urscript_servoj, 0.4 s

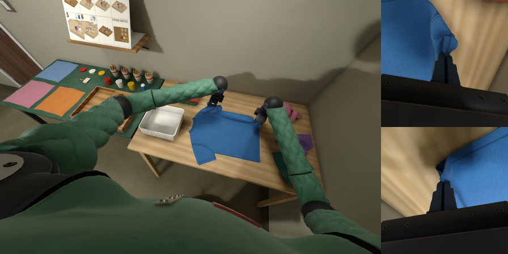R joints 18 25 -22 98 28 -92 -50, 766 -268 834, 22 5 -98, -94 29 -19, 2. L joints 51 24 -71 92 43 -88 -40, 794 17 882, 21 4 -98, 96 -20 20, 3. Torso joints 856. Base. Camera 134 15 1602, 53 13 -84, 23 -97 0
servoj([0.3144, 0.4379, -0.3812, 1.7145, 0.4803, -1.6059, -0.8646]) # right
rq_move(249) # right
servoj([0.8927, 0.4236, -1.2369, 1.6082, 0.7469, -1.5302, -0.6973]) # left
rq_move(247) # left
set_torso([0.856])
set_base([0.000, 0.000, 0.0000])

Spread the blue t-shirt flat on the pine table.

servoj([0.2579, 0.5137, -0.4028, 1.7956, 0.5363, -1.4745, -1.0428]) # right
rq_move(242) # right
servoj([0.8295, 0.4538, -1.2397, 1.7639, 0.5981, -1.6021, -0.4290]) # left
rq_move(253) # left
